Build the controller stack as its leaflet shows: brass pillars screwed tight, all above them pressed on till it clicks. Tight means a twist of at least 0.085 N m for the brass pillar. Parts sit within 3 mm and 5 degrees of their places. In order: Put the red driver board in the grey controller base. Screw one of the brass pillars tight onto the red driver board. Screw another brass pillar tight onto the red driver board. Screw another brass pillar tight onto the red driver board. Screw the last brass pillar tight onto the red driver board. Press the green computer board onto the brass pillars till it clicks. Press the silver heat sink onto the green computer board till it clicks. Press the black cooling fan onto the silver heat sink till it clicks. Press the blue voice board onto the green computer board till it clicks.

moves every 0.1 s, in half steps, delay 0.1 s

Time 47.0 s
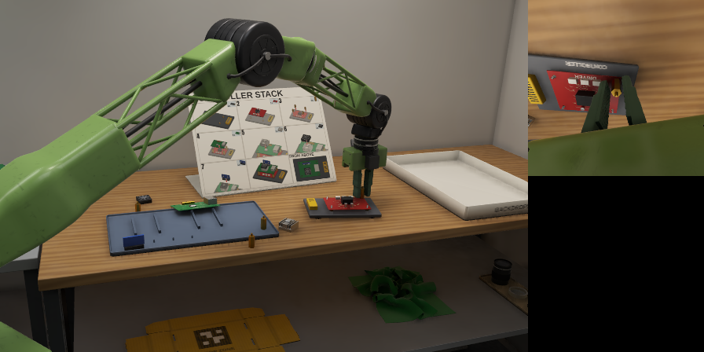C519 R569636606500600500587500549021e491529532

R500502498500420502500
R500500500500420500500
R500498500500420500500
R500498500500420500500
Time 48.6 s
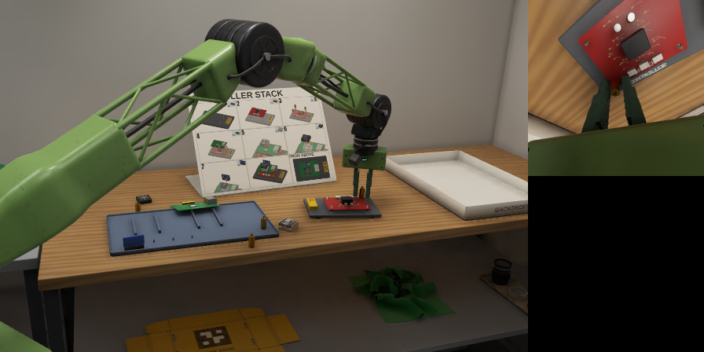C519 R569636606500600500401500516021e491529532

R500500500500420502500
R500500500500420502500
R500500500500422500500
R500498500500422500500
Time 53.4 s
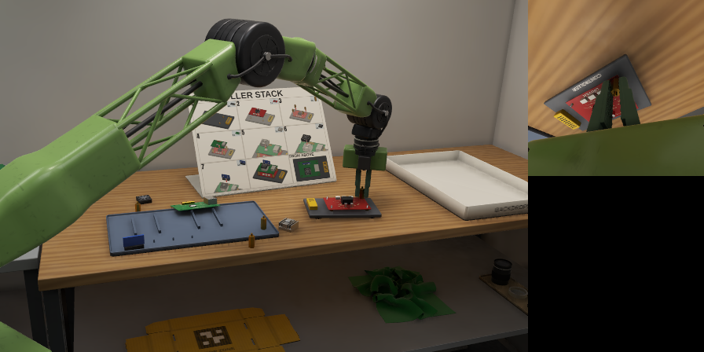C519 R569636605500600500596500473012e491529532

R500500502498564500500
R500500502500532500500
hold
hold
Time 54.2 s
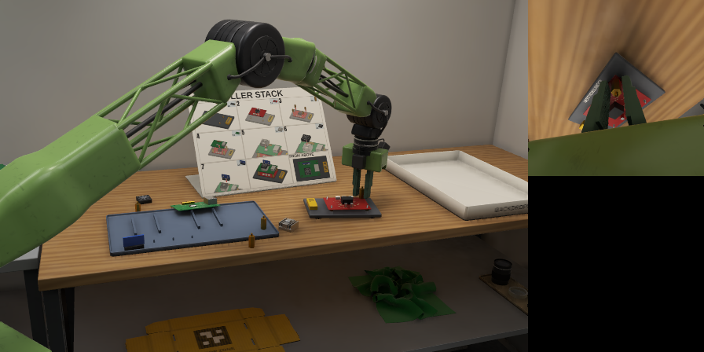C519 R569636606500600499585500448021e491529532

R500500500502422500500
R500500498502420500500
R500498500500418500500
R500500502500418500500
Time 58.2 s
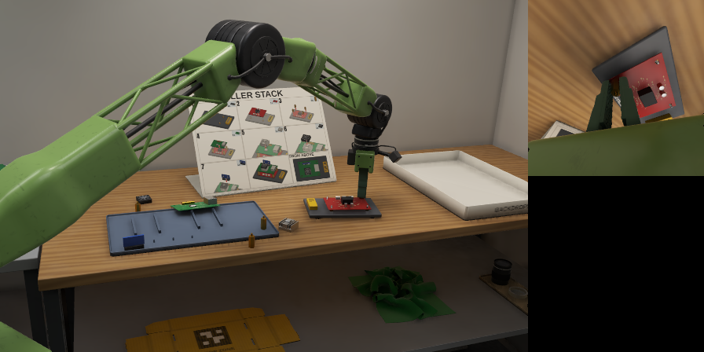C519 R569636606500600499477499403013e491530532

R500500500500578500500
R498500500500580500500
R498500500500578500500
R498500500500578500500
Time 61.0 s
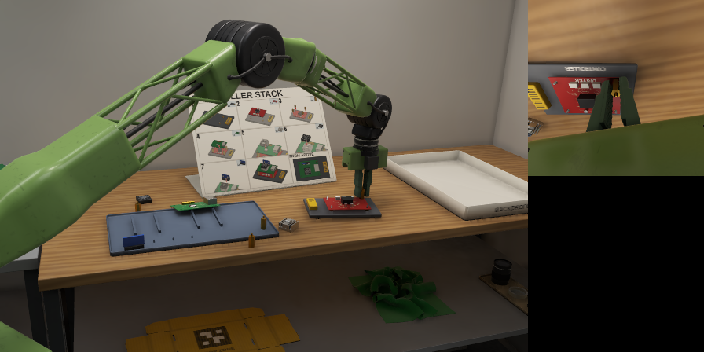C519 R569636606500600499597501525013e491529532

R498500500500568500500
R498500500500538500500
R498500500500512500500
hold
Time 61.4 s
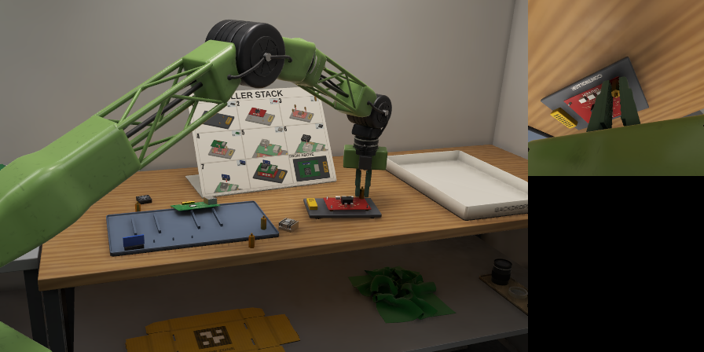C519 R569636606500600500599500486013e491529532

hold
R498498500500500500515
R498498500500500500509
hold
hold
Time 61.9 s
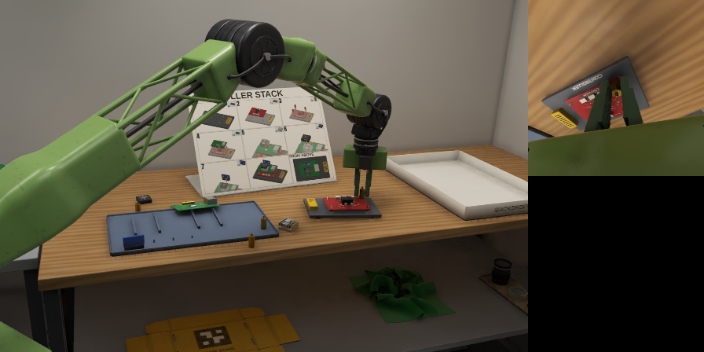C519 R569636606500600500599500485021e491529532

R500492500
R500466498
R490444492500492500500
R460438475500472502500
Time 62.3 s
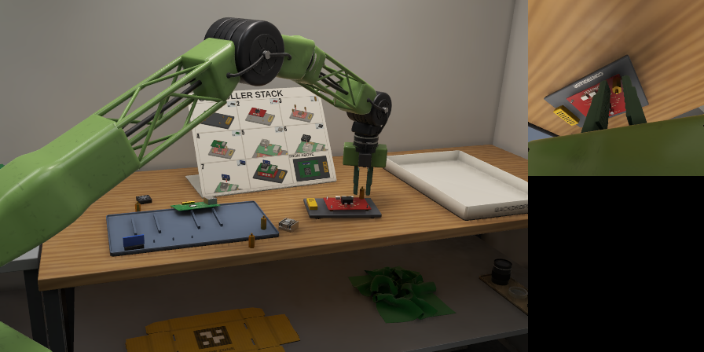C519 R569633606500600500599500485022e490528532

R431450457497450503500
R412472441497434503500
R402492434499424504500
R396498433501422504500
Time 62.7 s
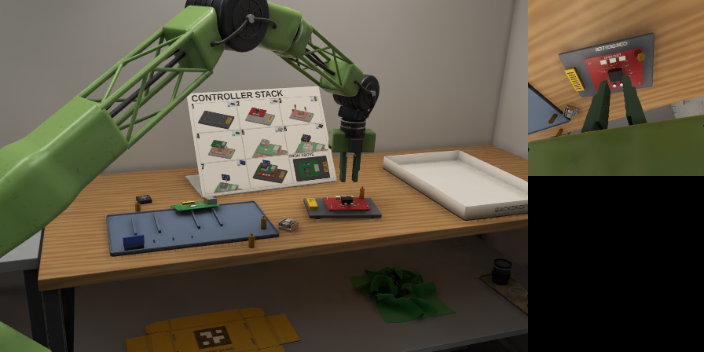C519 R555623597499600498598502520021e482509526

R396500433502422502500
R396500433502422502500
R396500433502422502500
R398500431502420500500
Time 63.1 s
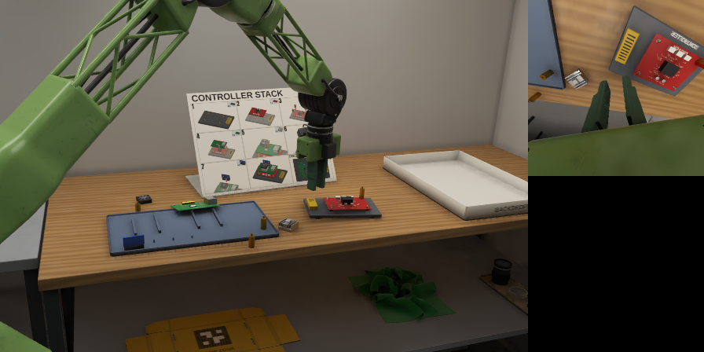C519 R532623582498600499570502572021e469489517

R400502432502422498500
R401508436502424498500
R414520445500434500500
R448536466500460500500
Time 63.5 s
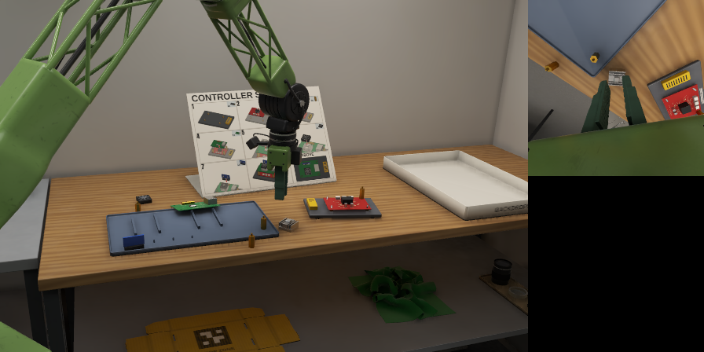C519 R510624567500600501517499599021e457475510

R480542488500484500500
R495528497
R498508500
R500500500500500500500
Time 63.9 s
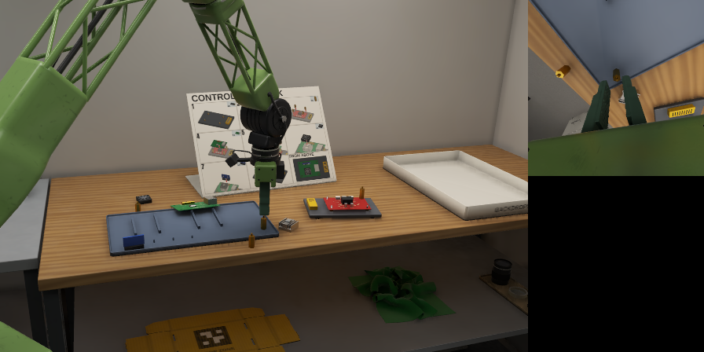C519 R503631563500600501498499600022e455475510

hold
hold
R502520502500506500506
R502542502498512500500
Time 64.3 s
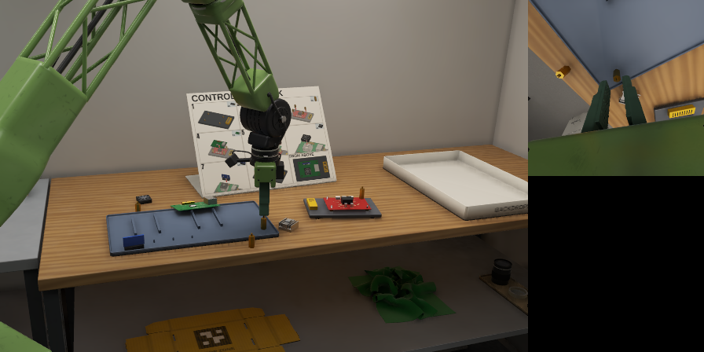C519 R503631563500600501498499600021e456475511

R500546502
R500534500500504500500
R500518500
hold
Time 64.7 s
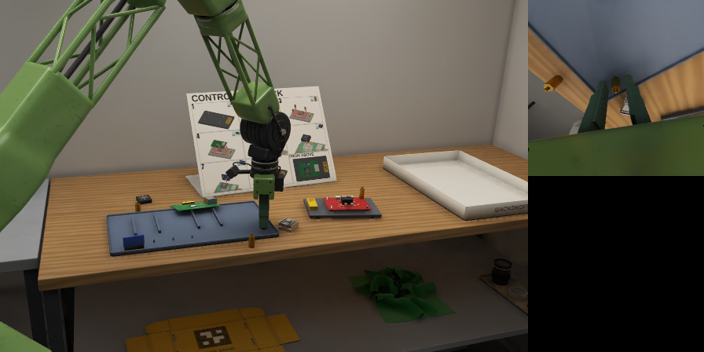C519 R503639563500600500504500600027e459480515

hold
hold
R500500500500500500479
hold
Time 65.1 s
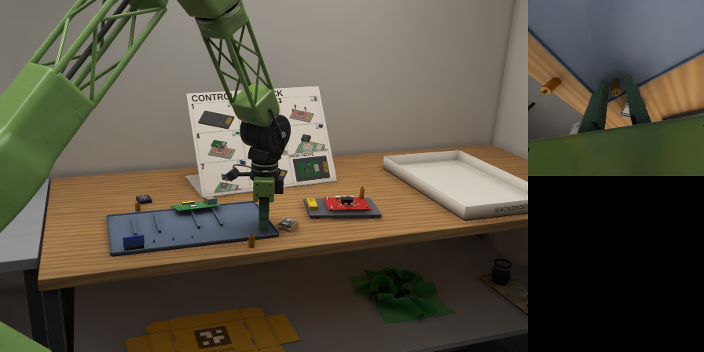C519 R503640563500600500504500600027e459481515

hold
hold
R502496500500498500500
R504472501500496500500
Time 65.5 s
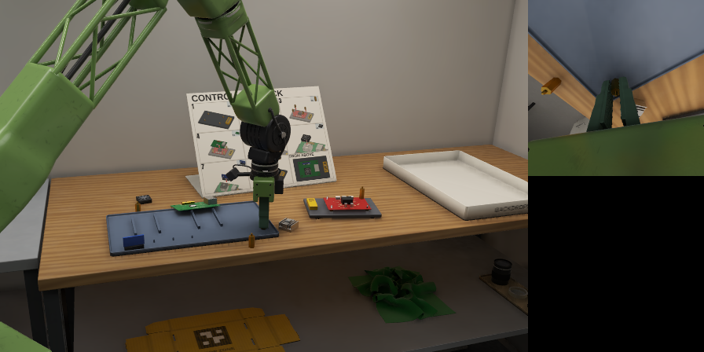C519 R503640563500600500504500600012e459481515

R507450504500488500500
R521450508500466502500
R536468514500442502500
R545486518500432502500
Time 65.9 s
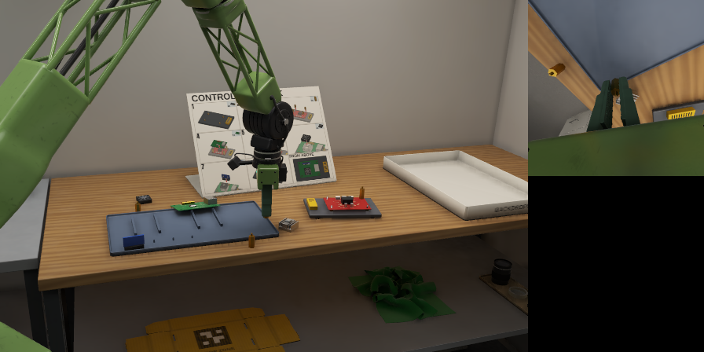C519 R505632564500600500490500600012e457477512

R545494518500430500500
R545498518500430500500
R543496517500430500500
R545498518500430500500
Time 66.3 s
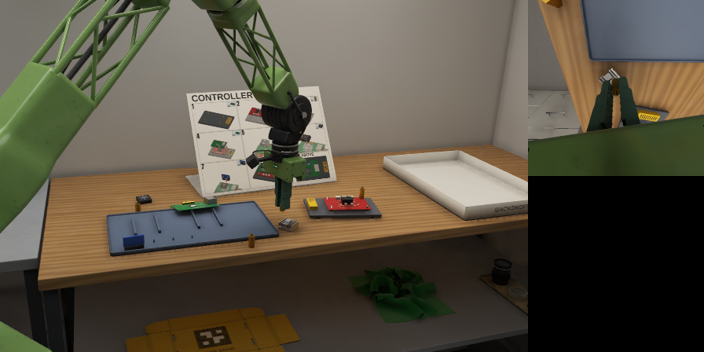C519 R515629568499600499441500581012e462481512

R545498518500430500500
R545498518500430500500
R545498518500430500500
R545500518500428502500
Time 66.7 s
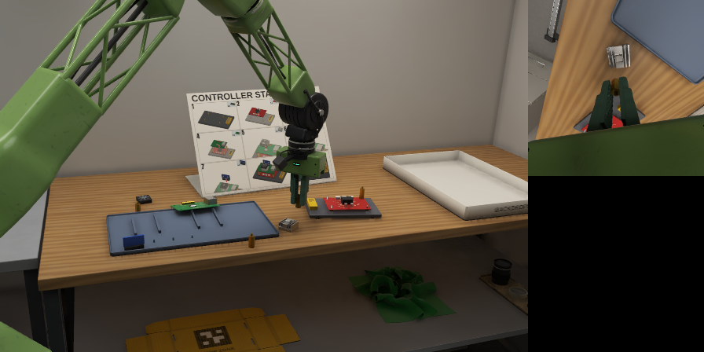C519 R525629572499600499408500539012e467485514

R545498518502428500500
R545498518502430500500
R543498517502430500500
R545498520502430500500
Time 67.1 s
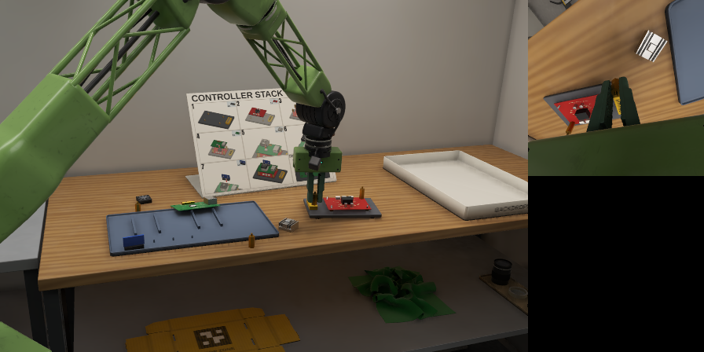C519 R535628576499600499401499485012e472491515

R545498518500430500500
R545498518500428500500
R543498519502428500500
R543498517502430500500
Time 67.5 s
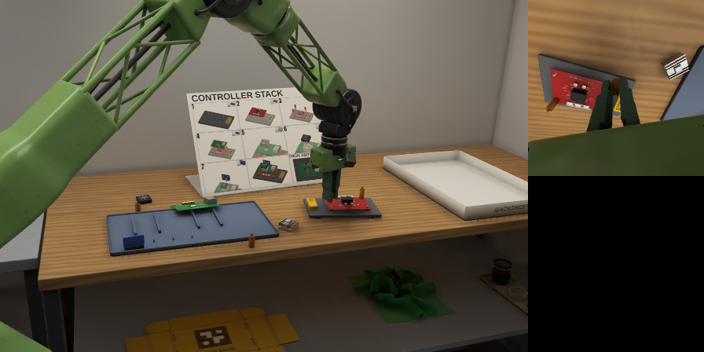C519 R545628580499600498424498435012e477497517

R545498518502430500500
R545496518502428500500
R545500518502428498500
R545498518502428498500
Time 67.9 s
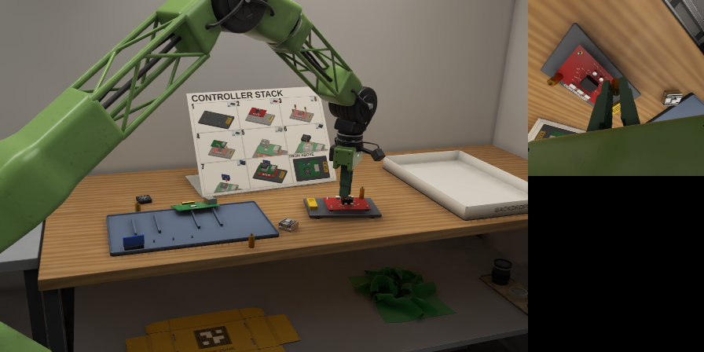C519 R555627584498600499469498405012e483503519

R545498518502430498500
R543500517500430498500
R541502517500432498500
R532514513500450500500
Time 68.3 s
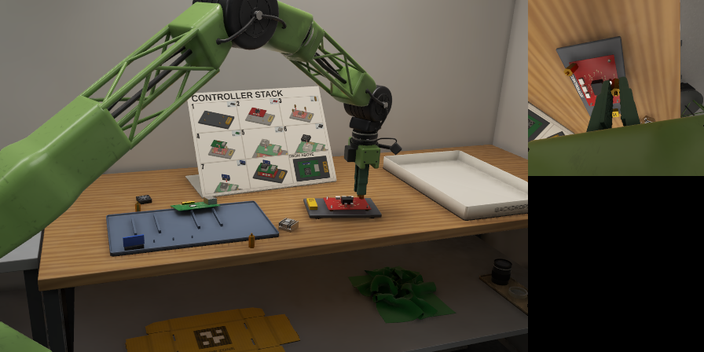C519 R565627588500600500523500403012e488511521

R521522508502468500500
R509516504502484498500
R502504500500496498500
R500498500
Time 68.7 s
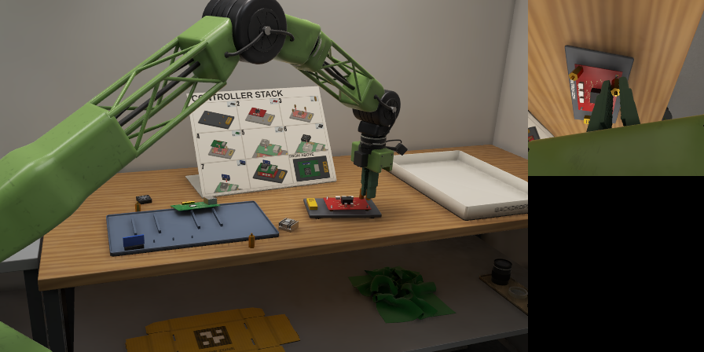C519 R570630590500600500549500413012e491516522

hold
hold
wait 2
R500512500500500502500
R498524498499500504500
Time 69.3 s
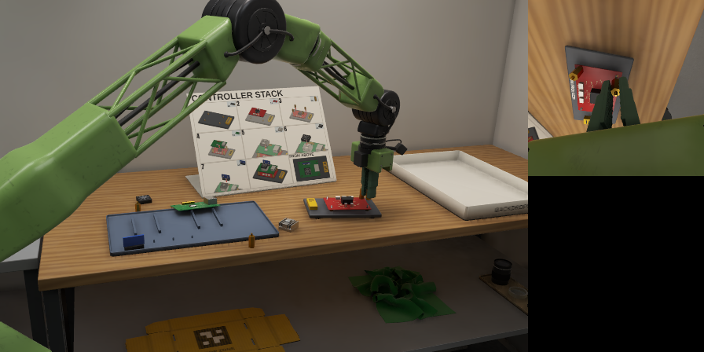C519 R570630590500600500549500413012e491516522

R500524498
R500514498
R500510500
R500510500
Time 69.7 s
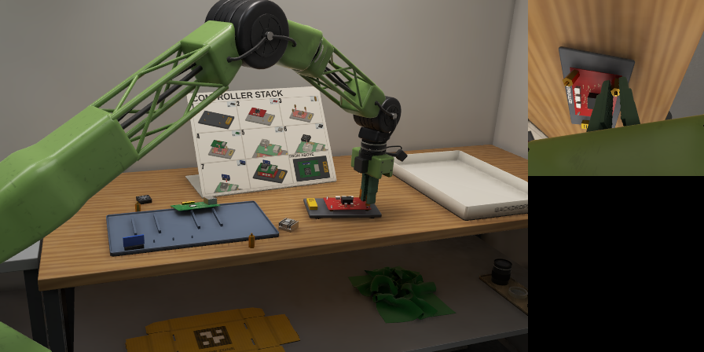C519 R570634589499600500549500413012e492519523

R500506498
hold
hold
R500504500500506500500
R500504500498518500500
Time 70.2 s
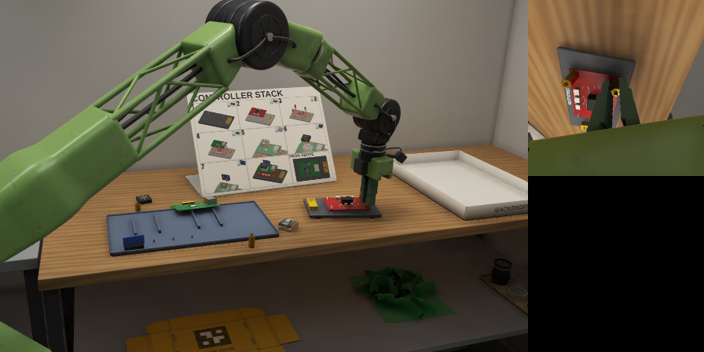C519 R570635590499600500549500413012e493519523

R500504500498544500500
R500504500500568500500
R500504498498580500500
R500504498498582500500
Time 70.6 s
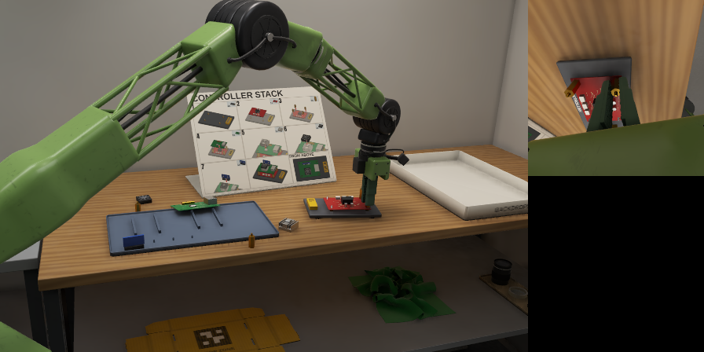C519 R570635590499600500519500402012e493519523

R500504500498582500500
R500504498498582500500
R500504498498582500500
R500504498498582500500
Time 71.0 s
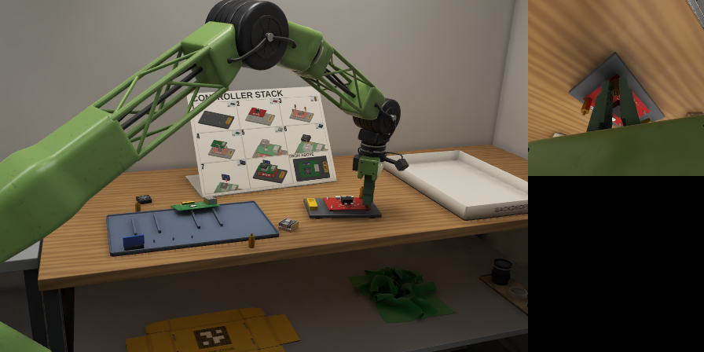C519 R570635590499600500458499409012e492519523

R500504498498582500500
R500504498498582500500
R500504498496582501500
R500504498496580501500
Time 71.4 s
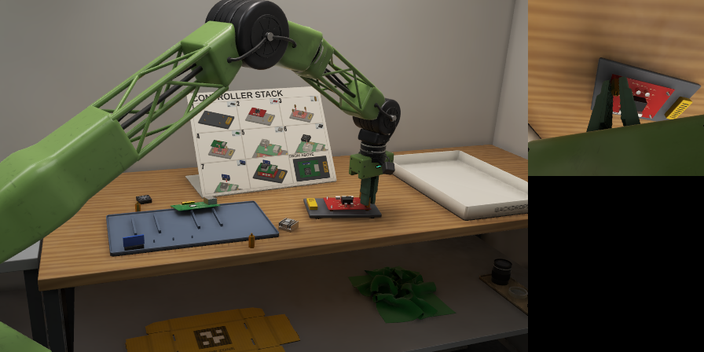C519 R570635590499600500413499450012e492519523

R500504498498580500500
R500504498498582500500
R500504498498582500500
R500504498498582500500
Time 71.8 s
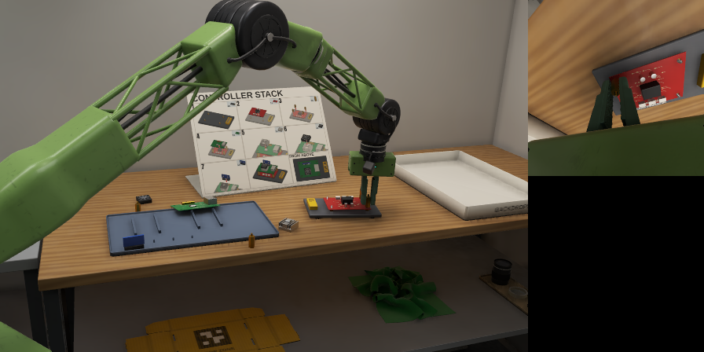C519 R570635590499600500400499510012e492519523

R500504498498582502500
R500504498498582502500
R500504498498582500500
R500504498498582500500
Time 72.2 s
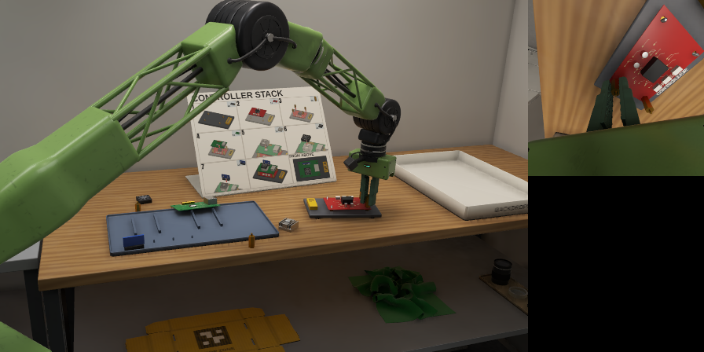C519 R570635590499600499425499566012e493520523

R500504500498582500500
R500504498498582500500
R500504498498582500500
R500504498498582500500
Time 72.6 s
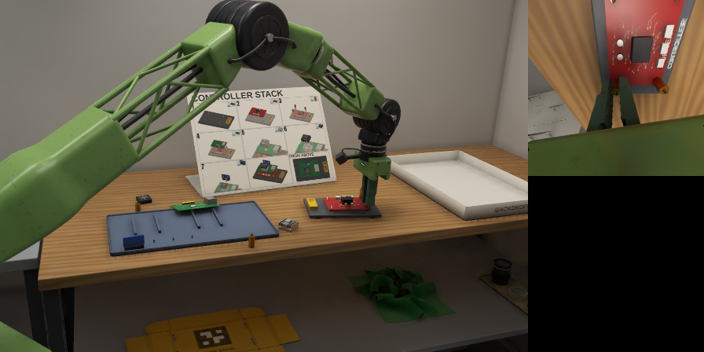C519 R570635590499600499478500597012e493520523

R500504500498580500500
R500504500498580500500
R500504498498582500500
R500504498498582500500
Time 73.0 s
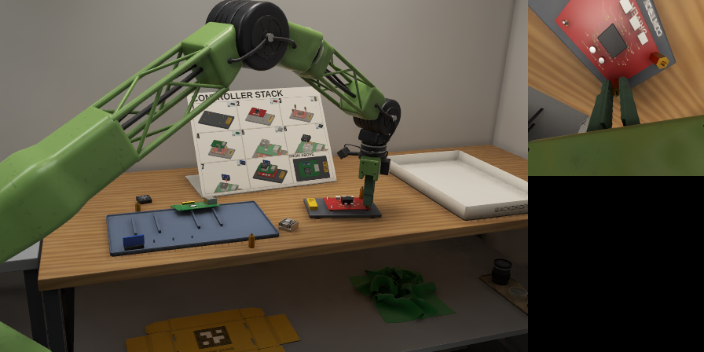C519 R570635590499600500538501592012e493519523

R500504498498582500500
R500504500498582500500
R500504500496582499500
R500504500496582499500
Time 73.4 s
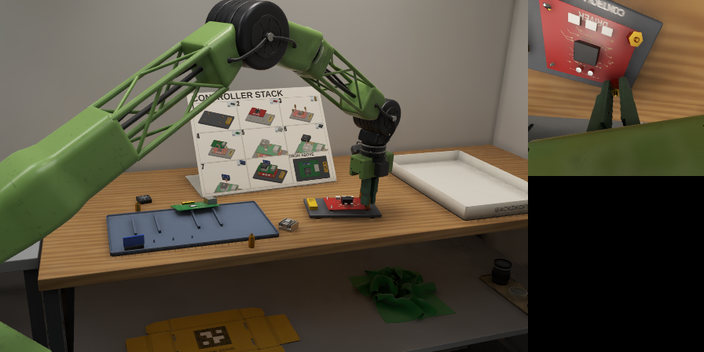C519 R570635590499600500585501553012e493519523

R500504500498582500500
R500504500500580500500
R500504500498580500500
R500504500498582502500
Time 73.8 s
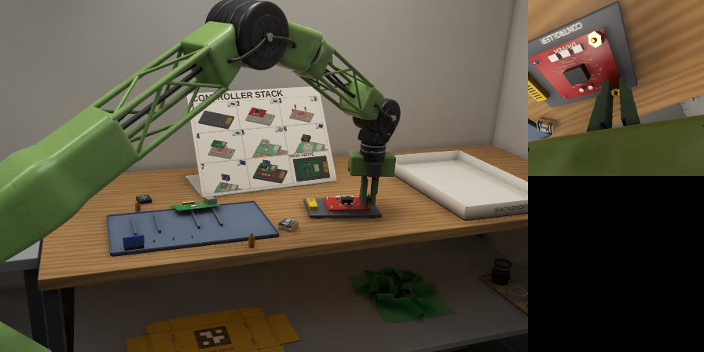C519 R570635590499600500600501494012e492519523

R500504500498582500500
R500504500498572500500
R500504500500540500500
R500504500500512500500
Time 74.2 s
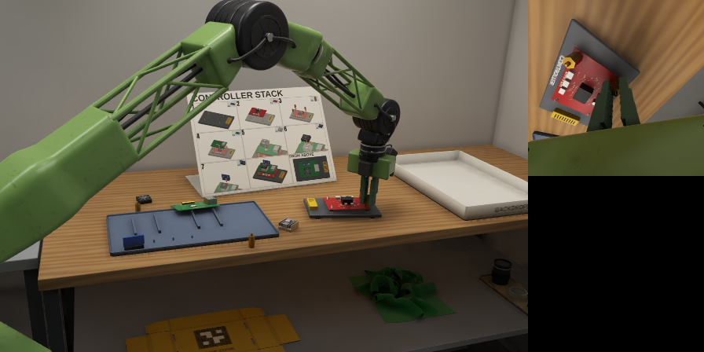C519 R570635590499600499579500439012e492519523

hold
hold
R500504500500494500514
R500504500500482502509
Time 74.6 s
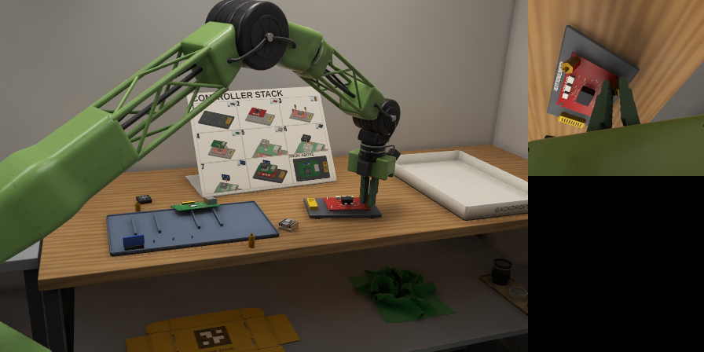C519 R570635590499600499576500435012e492519523

R500504500500458502500
R500500500502432500500
R500498500502422500500
R500498500502420500500
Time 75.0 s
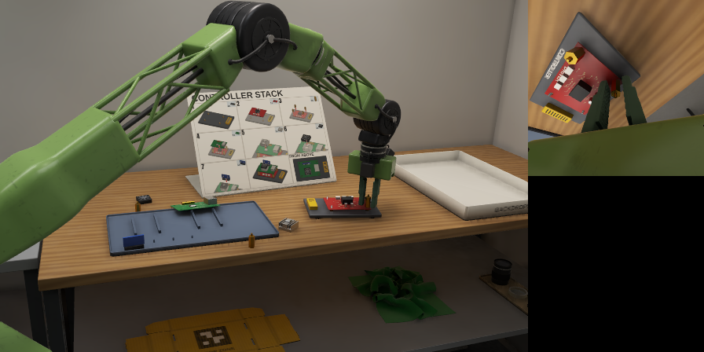C519 R570636590498600499592501462021e493520523

R500500500502420500500
R500500500502420500500
R500502500500420500500
R500500500500420500500
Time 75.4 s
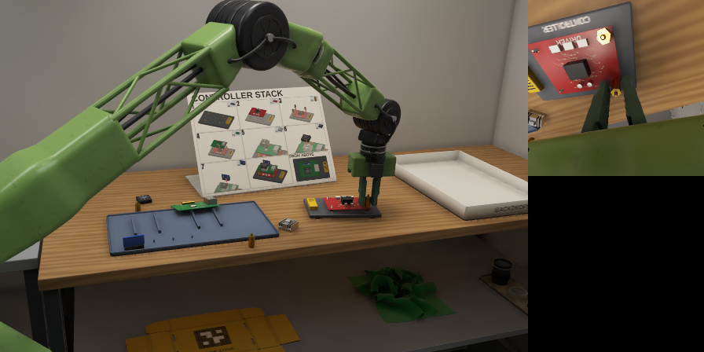C519 R570636590498600500597502522021e493520523

R500498500502420500500
R500500500502422500500
R500502500500422500500
R500500500500420500500
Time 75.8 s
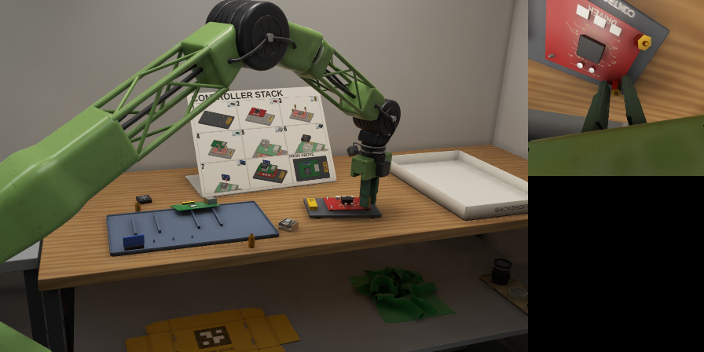C519 R570636590499600500567501574021e493519523

R500500500502420502500
R500500500502420502500
R500500500502420500500
R500500500502420500500
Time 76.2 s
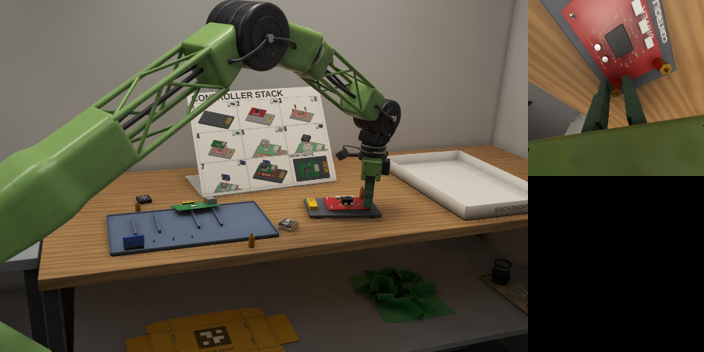C519 R570636590498600499511501599021e493520523

R500500500500420500500
R500502500500420500500
R500500500502420500500
R502498498502422500500
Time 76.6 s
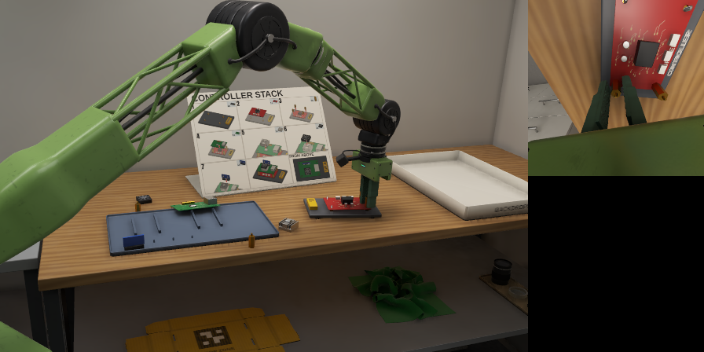C519 R570636590499600499452500588021e493520523

R500500500500422500500
R500500500500420500500
R500500500502420500500
R500500500502420500500
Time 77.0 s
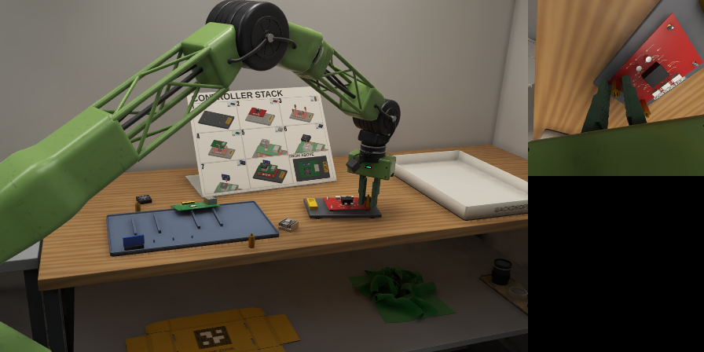C519 R570636590499600499410499544021e493520523

R500500500500420500500
R500502500500420500500
R500500500502420502500
R500500500502420502500
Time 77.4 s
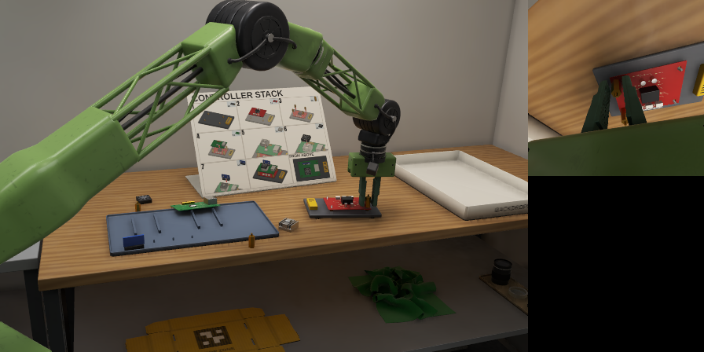C519 R570636590499600499401499484021e493520523

R500500500500420500500
R500500500500422498500
R500500500502422500500
R500500500502420502500
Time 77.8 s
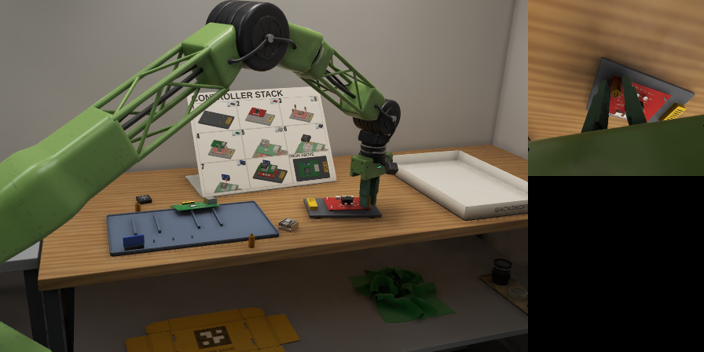C519 R570636590499600499429499430021e493520523

R500500500502420500500
R500500500502436500500
R500500500500468500500
hold
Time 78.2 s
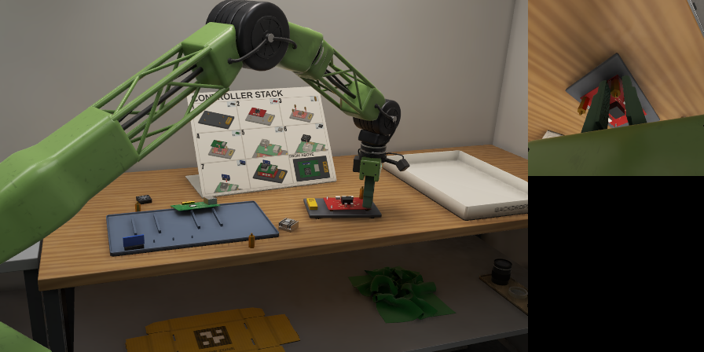C519 R570636589498600500478499402021e493520523

hold
hold
R500500500500506500485
R500500500500518500500
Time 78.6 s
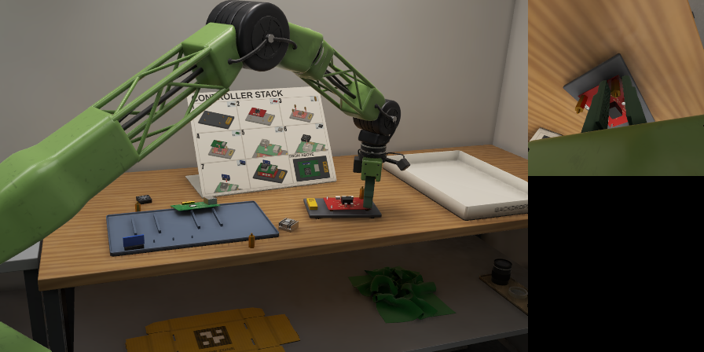C519 R570636590499600499481499402021e493520523

R500500500500544500500
R500500500498568500500
R500498500498578500500
R500498500498580500500
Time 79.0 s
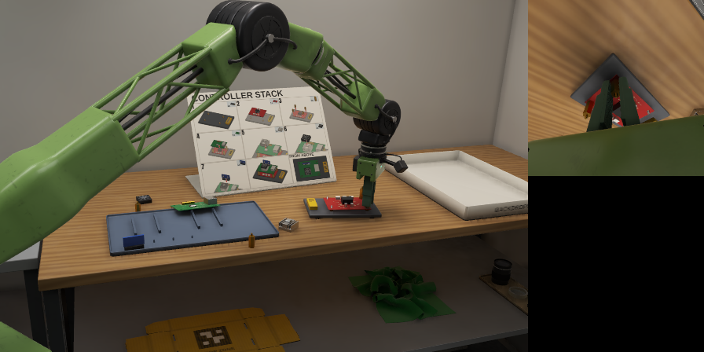C519 R570636590498600499452499413012e493520523

R500498500498580500500
R500498500498580500500
R500498500498580500500
R500498500498578500500
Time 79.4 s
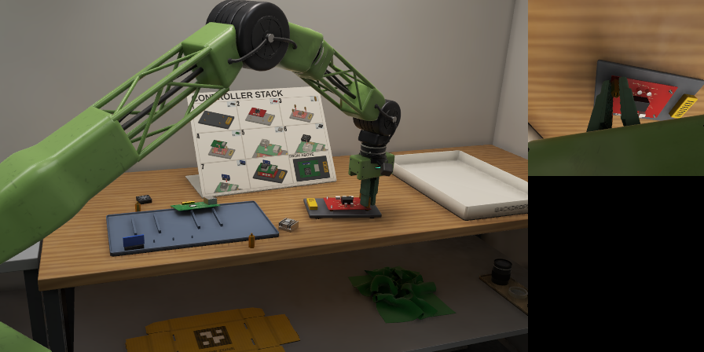C519 R570636590499600500410499457012e493520523

R500498500498578500500
R500498500498580500500
R500498500498580500500
R500498500498580502500
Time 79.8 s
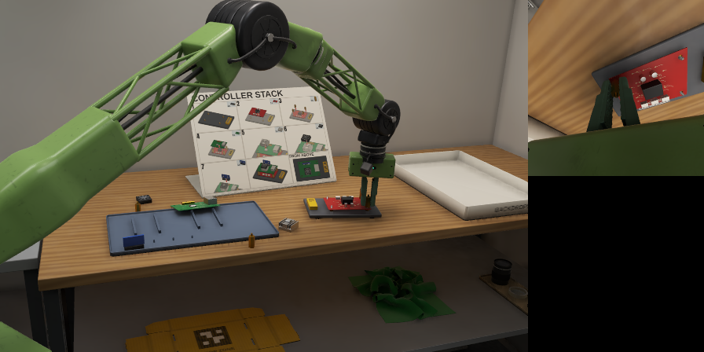C519 R570636590499600500401499516012e493519523

R500498500498580502500
R500498500498580500500
R500498500500580500500
R500498500500580500500
